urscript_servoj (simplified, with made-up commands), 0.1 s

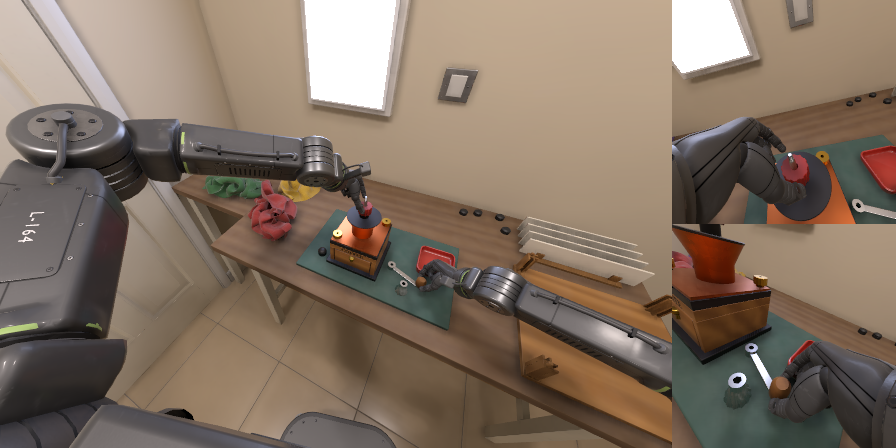R joints 52 62 -77 117 40 -41 77, 486 -156 40, -2 45 -89, 100 2 -2, 13, tips 11 22 104, 12 58 105, 5 38 53, -9 36 47, -18 35 43. L joints 109 34 -112 103 68 -43 93, 575 25 218, 0 -44 -90, -100 0 0, 30, tips 12 -10 105, 12 -69 105, 5 -37 62, -9 -34 55, -18 -33 50. Torso joints 699. Base. Camera 134 14 572, 70 13 -70, 18 -98 0
right: servoj([0.8991, 1.0767, -1.3362, 2.0444, 0.6941, -0.7176, 1.3452])
right: rq_move(212)
right: set_thumb([0.011, 0.022, 0.104])
right: set_index([0.012, 0.058, 0.105])
right: set_middle([0.005, 0.038, 0.053])
right: set_ring([-0.009, 0.036, 0.047])
right: set_little([-0.018, 0.035, 0.043])
left: servoj([1.9076, 0.5894, -1.9576, 1.8049, 1.1820, -0.7534, 1.6232])
left: rq_move(160)
left: set_thumb([0.012, -0.010, 0.105])
left: set_index([0.012, -0.069, 0.105])
left: set_middle([0.005, -0.037, 0.062])
left: set_ring([-0.009, -0.034, 0.055])
left: set_little([-0.018, -0.033, 0.050])
set_torso([0.699])
set_base([0.000, 0.000, 0.0000])

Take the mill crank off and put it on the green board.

right: rq_move(205)
right: set_thumb([0.011, 0.020, 0.104])
right: set_index([0.012, 0.059, 0.105])
right: set_ring([-0.009, 0.035, 0.047])
right: set_little([-0.018, 0.034, 0.043])
left: servoj([1.8843, 0.5748, -1.9642, 1.8018, 1.1400, -0.7452, 1.6570])
left: rq_move(161)
left: set_thumb([0.013, -0.010, 0.105])
left: set_little([-0.018, -0.033, 0.049])
set_base([0.000, 0.000, 0.0003])
